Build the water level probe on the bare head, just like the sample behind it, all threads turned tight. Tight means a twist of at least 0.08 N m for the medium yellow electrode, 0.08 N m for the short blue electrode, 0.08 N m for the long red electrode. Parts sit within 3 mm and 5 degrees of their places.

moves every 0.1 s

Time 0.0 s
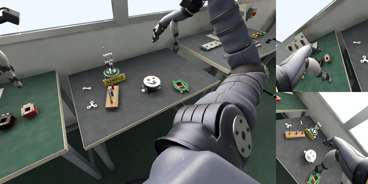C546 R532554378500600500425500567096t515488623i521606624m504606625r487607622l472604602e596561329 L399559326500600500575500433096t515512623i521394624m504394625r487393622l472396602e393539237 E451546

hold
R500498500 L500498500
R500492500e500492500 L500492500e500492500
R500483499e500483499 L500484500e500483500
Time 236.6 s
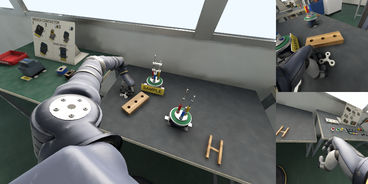C547 R624590203483597520576500565011t517528606i518566608m506543574r490540566l479539559e567504128 L481652387478591464415500552015t518475606i517433608m506456574r490460566l479461560e455573355 E550547

Li501505500
Li501505500
Lt500497500i501505500
Lt500496500i500505500
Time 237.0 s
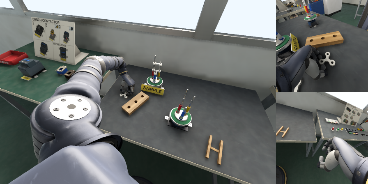C547 R624590203483597520576500565011t517528606i518566608m506543574r490540566l479539559e567504128 L481652387478591464415500552011t518473606i518438608m506456574r490460566l479461560e455573355 E550547

Lt500496500i500505500
Lt499496500i500505500
Lt499499499i500502499
Lt500495498i501505497m500500498r500500498l500499498
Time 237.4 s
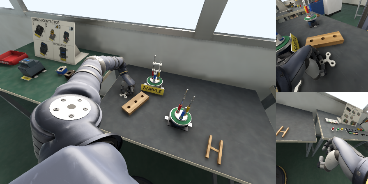C547 R624590203483597520576500565011t517528606i518566608m506543574r490540566l479539559e567503128 L481652387478591464415500552008t518471606i518440608m506456574r490460566l479461560e455573355 E550547

Lt501491496i502509495m500500497r500500497l501500497
Lt501490496i502510495m500500497l501500497
Lt500490495i502512494m500500497r500500497l501499497
Lm500500497r500500497l501500498
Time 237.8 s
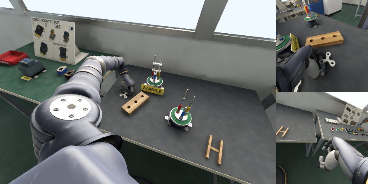C547 R624590203483597520576500565011t517528606i518566608m506543574r490540566l479539559e567504128 L481652387478591464415500552006t518469606i518440608m506456570r490460562l479460556e455573355 E550547

L500499500m500500497l500500498
L500495500m500500497r500500497l500500498
L500489500t500492496i502511495m500500497l500500498
L500482500t500496498i501508496m500500497r500499497l500499498
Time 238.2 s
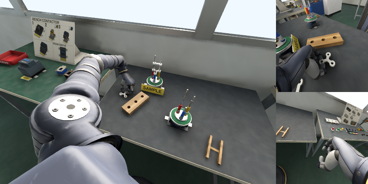C547 R624590203483597519576500565011t517528606i518566608m506543574r490540566l479539559e567503128 L481648387478591464415500552006t518469607i518440609m506456566r490460559l479460553e453571354 E550547

L500477499t500497498i501507496m500500497l500499498
L500478499m500500497
L500483500m500499498r499499499l500499499
L500490500r499499499
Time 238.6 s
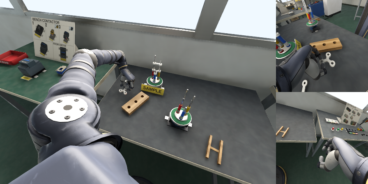C547 R624590203483597520576500565011t517528606i518566608m506543574r490540566l479539559e567503128 L481640387478591464415500552006t518469607i518440609m506455563r490459557l478459551e448565355 E550547

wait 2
Lr500499499
hold
L503497499500499500500
L507492496500496500500
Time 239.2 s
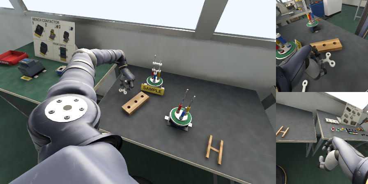C547 R624590203483597520576500565011t517528606i518566608m506543574r490540566l479539559e567503128 L482639387478591464414500552006t518469607i518440609m506455563r490458556l478459551e447565354 E550547

L512485493500492500500
L518476488500488500500
L523470484500486500500
L525468483499484500500
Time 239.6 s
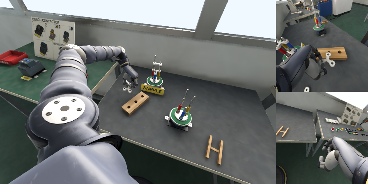C547 R624590203483597520576500565011t517528606i518566608m506543574r490540566l479539559e567503128 L490630382484591461407500537006t518469607i518440609m506455563r490458556l478459551e437559352 E550547

L526467483499483499500t501495497i502509495
L527467483499483499500t501494497i502510495
L527467483499484499500t500493496i502511494
L526468482500484500500t499496498i501508496r500499499
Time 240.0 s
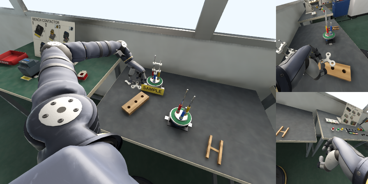C547 R624590203483597520576500565011t517528606i518566608m506543574r490540566l479539559e567503128 L502615374495590457401501512006t518469607i518440608m506455563r490458556l478459551e427555347 E550547

L526468482499483500500t500497498i502507496
L527467482499483499500i501507496
L528470481499483499500
L530474480499483499500t500496498i501508496
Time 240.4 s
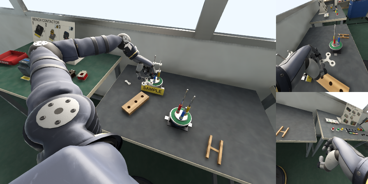C547 R624590203483597520576500565011t517528606i518566608m506543574r490540566l479539559e567503128 L513602367505590457401501490006t518469607i518440608m506455563r490457556l478459551e421553343 E550547

L532478479500484500500
L534481477500484500500t500495497
L536483476499483499500t500496497
L536484476499483499500t500495497i502509495
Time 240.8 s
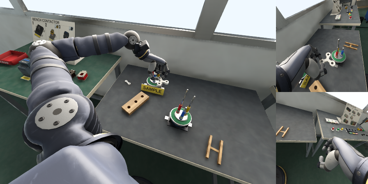C547 R624590203483597520576500565011t517528606i518566608m506543574r490540566l479539559e567503128 L530592356517590460407501463006t518469607i518440608m506455563r490457556l478459551e422552344 E550547

L536485476499483499500t500494497i502510495
L536485476499483499500t500493496i502511494
L534486477500485500500t500492496i502512494e528494514
L531491478500487500500t500491495i502513493e530492514
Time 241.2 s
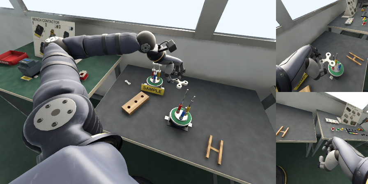C547 R624590203484597520576500565011t517528606i518566608m506543574r490540566l479539559e567503128 L546586345527590465419501441006t518469607i518440608m506455563r490457556l478459551e432551350 E550547

L526497480500491499500
L518504484500495500500i502512493
L511508489t500495497i502508495
L505509494t500497498i502507496m500500499
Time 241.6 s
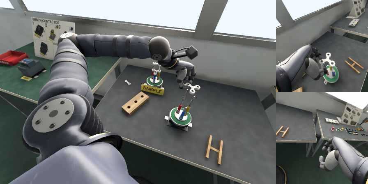C547 R624591203483597520576500565011t517528606i518566608m506543574r490540566l479539559e567504128 L554586338530590468424502434006t518469607i518440609m506455563r490457556l478459551e442550354 E550547

L502508497
L500505499i501507496
L500503500
hold
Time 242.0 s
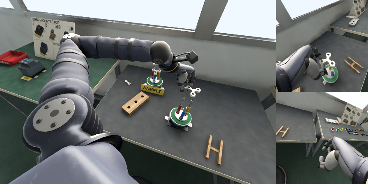C547 R624591203483597520576500565011t517528606i518566608m506543574r490540566l479539559e567504128 L555589337530590468425502434006t518469607i518440608m506455562r490457556l478459551e443551354 E550547

hold
hold
L500501500499499499500
L500502500498499498500
L499503500
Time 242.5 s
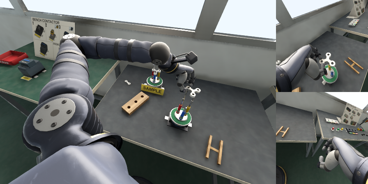C547 R624591203483597520576500565011t517528606i518566608m506543574r490540566l479539559e567504128 L556590337532589467425502434006t518469607i518440608m506455562r490457556l478459551e442551354 E550547

L499505500499500499500
L500510500
L500514500
L500514500
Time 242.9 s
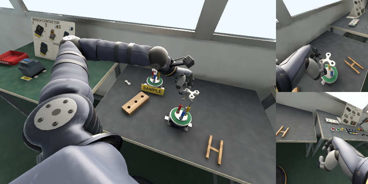C547 R624591203483597520576500565011t517528606i518566608m506543574r490540566l479539559e567504128 L555594337532588466425502434006t518469607i518440608m506455562r490457556l478459551e442553354 E550547

L500513500
L500513500
L500513500
L500514500
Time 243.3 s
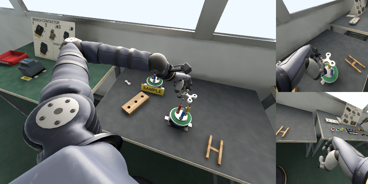C547 R624591203483597520576500565011t517528606i518566608m506543574r490540566l479539559e567504128 L556600337532588466425502434006t518469607i518440608m506455562r490457556l478459551e442554354 E550547

L500514500
L500510500
L500505500
hold
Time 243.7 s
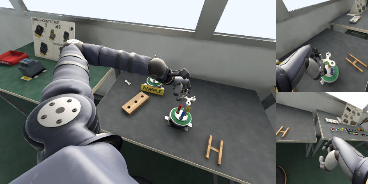C547 R624591203483597520576500565011t517528606i518566608m506543574r490540566l479539559e567504128 L556604337532588466425502434006t518469607i518440608m506455562r490457556l478459551e442556354 E550547

L500501500
hold
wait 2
L499500499
L499501499
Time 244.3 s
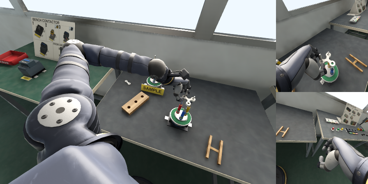C547 R624591203483597520576500565011t517528606i518566608m506543574r490540566l479539559e567504128 L556605337532588466425502434006t518469607i518440608m506455562r490457556l478459551e442556354 E550547

L500502500
hold
L500501500
L500502500
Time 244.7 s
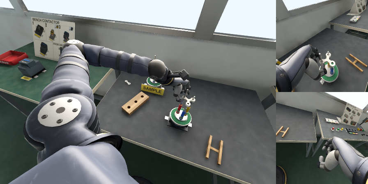C547 R624591203483597520576500565011t517528606i518566608m506543574r490540566l479539559e567504128 L556606337532588466425502434006t518469607i518440608m506455562r490457556l478459551e442556354 E550547

L500503500
L500505500
L500508500
L500509500
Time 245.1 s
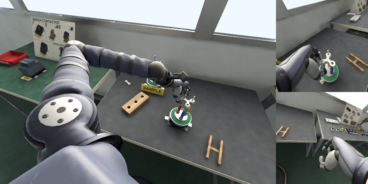C547 R624591203483597520576500565011t517528606i518566608m506543574r490540566l479539559e567504128 L556608337532588466425502434006t518469607i518440608m506455562r490457556l478459551e443557354 E550547

L500509500
L500508500
L500507500
L500509500e502499501
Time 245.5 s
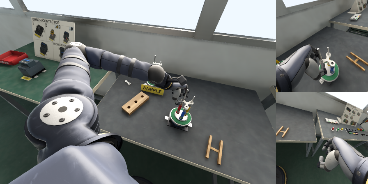C547 R624591203483597520576500565011t517528606i518566608m506543574r490540566l479539559e567504128 L556612337532588466425502434006t518469607i518440608m506455562r490457556l478459551e443558354 E550547

L500512500
L500512500
L499511499
L500507500
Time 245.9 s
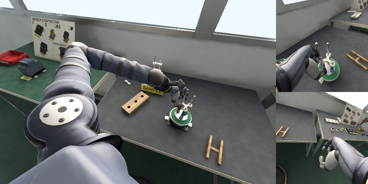C547 R624590203483597520576500565011t517528606i518566608m506543574r490540566l479539559e567503128 L555616337532588466425502434006t518469607i518440608m506455562r490457556l478459551e444559354 E550547

L500504500
L500501500
hold
hold
Lt500499499i501504498
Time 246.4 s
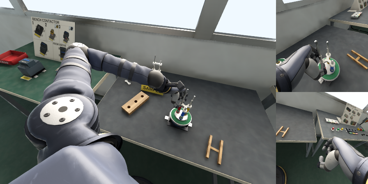C547 R624590203483597520576500565011t517528606i518566608m506543574r490540566l479539559e567503128 L556617337532588466425502434006t518469607i518440608m506455562r490457556l478459551e444559354 E550547

Lt500500501i500501500
Lt500502500i500499500
Lt500503501i500497500
Lt500504500i500496500
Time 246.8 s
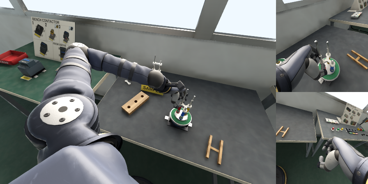C547 R624590203483597520576500565011t517528606i518566608m506543574r490540566l479539559e567503128 L556617337532588466425502434010t518471608i518437609m506455562r490457556l478459551e444559354 E550547

Lt499508500i499491499m500501503r500501502l500501502
Lt499505499m500501506r500504503l500501504
Lr500501505l500501503
Lm500500506r500501503l501501505
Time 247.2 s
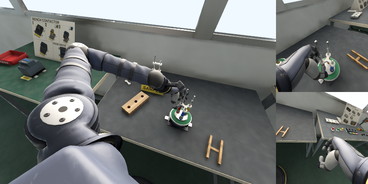C547 R624590203483597520576500565011t517528606i518566608m506543574r490540566l479539559e567503128 L556617337532588466425502434019t517477607i517429608m506456568r490459560l478460555e444559354 E550547

Lm500500506r500500506
Lm500500505r500501505l501501504
Lm500500503r500500504l500500502
Lm500500502r500500502
Ll500500501
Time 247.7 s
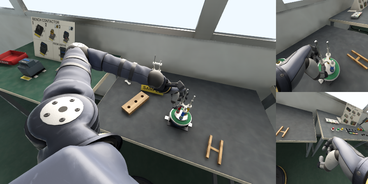C547 R624590203483597520576500565011t517528606i518566608m506543574r490540566l479539559e567503128 L556617337532588466425502434019t517477607i517429608m506456574r490460566l478461559e444559354 E550547

hold
L499499501
L496498504
L492497509
L487496513
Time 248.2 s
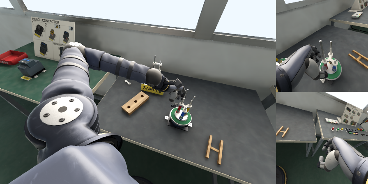C547 R624590203483597520576500565011t517528606i518566608m506543574r490540566l479539559e567503128 L553616340532588466425502434019t517477607i517429608m506456574r490460566l478461560e442558354 E550547

L480498517501501501500
L473502520
L468505521502502501500
L464508522502503502500
